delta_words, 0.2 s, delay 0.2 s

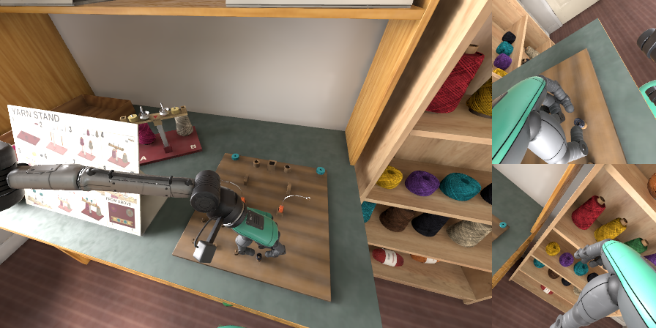R 428 74 139, -1 100 0, 21 0 98, 96, tips 15 -12 123, 21 106 124, 4 106 125, -13 107 122, -28 104 102. L 23 476 183, -1 100 -8, -100 0 10, 11, tips 17 -28 106, 17 -66 108, 6 -43 74, -10 -40 66, -22 -39 60. Base. Head 12 39. Camera 509, -1 70 72, 100 2 0

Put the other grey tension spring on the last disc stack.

R right 0t500500500i500500500r500500500 L down 14 tipaway 0 close 1t500499500i500500500m500500500r500500500l500500499 B500500500 E501500
